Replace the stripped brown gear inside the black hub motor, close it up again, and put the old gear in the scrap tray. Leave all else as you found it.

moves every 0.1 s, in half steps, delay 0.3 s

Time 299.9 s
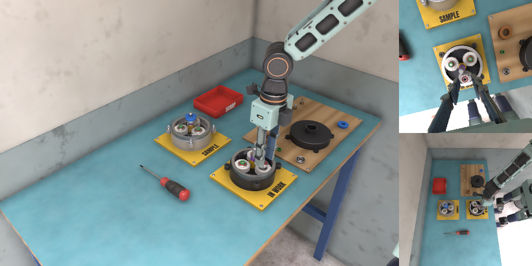C537 R544655424500600500569500572034e604524407

hold
hold
hold
R500502500
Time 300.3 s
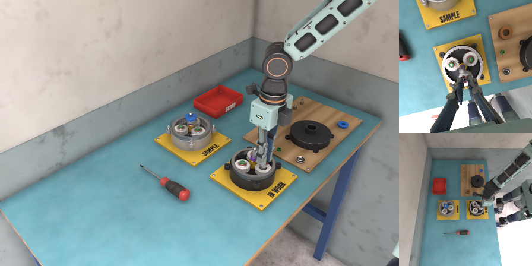C537 R543655424500600500569500572014e604524407

R500508500
R500514500
R500520500
R502524500
R502532500
R502538500
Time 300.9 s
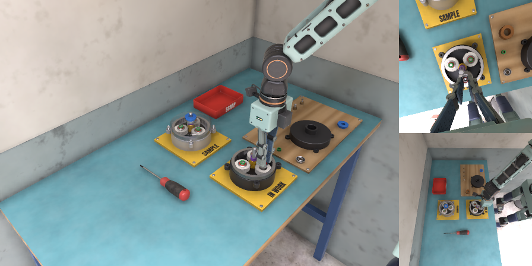C537 R543657424500600500569500572014e603525407

R500542500
R500538500
hold
R502522500
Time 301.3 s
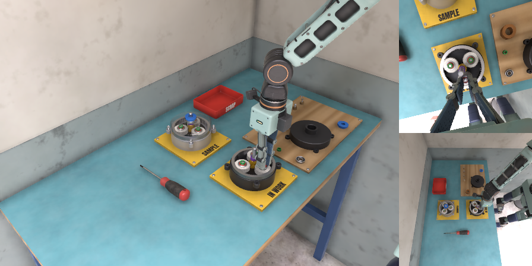C537 R543660424499600500569500572014e602526408

R502516500
R502510500
R502506500
R500504500
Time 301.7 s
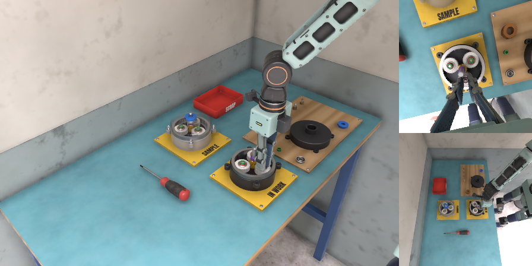C537 R543660424500600500569500572014e602526408

hold
hold
R502496500
R502486500
R500464498
